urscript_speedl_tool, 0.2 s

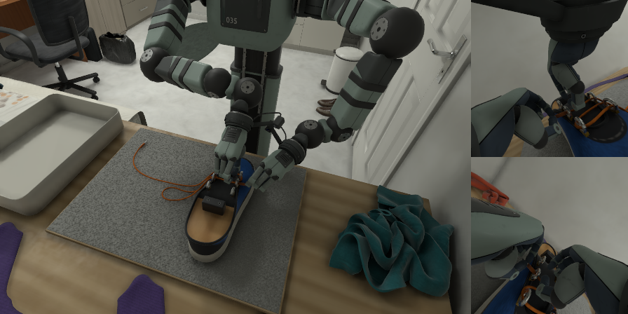R 6 472 398, -4 94 -33, -38 -32 -87, 6, tips 15 26 90, 15 53 92, 6 37 62, -8 34 55. L 42 479 384, -66 69 -31, 28 60 75, 0, tips 15 -31 91, 16 -43 92, 6 -36 57, -8 -35 51. Base. Camera 582, 2 71 71, 100 -3 0

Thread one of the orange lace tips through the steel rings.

speedl(in_tool([0.066, 0.015, -0.070, 0.11, 0.38, -0.05]), a=5) # right
rq_move(235) # right
set_thumb([0.000, 0.000, 0.000]) # right
set_index([0.000, 0.000, 0.000]) # right
set_middle([0.000, 0.000, 0.000]) # right
set_ring([0.000, 0.000, 0.000]) # right
speedl(in_tool([-0.037, -0.007, -0.047, -0.13, -0.23, 0.04]), a=5) # left
rq_move(255) # left
set_thumb([0.000, 0.000, 0.000]) # left
set_index([0.000, 0.000, 0.000]) # left
set_middle([0.000, 0.000, 0.000]) # left
set_ring([0.000, 0.000, 0.000]) # left
set_base([0.000, 0.000, 0.00])
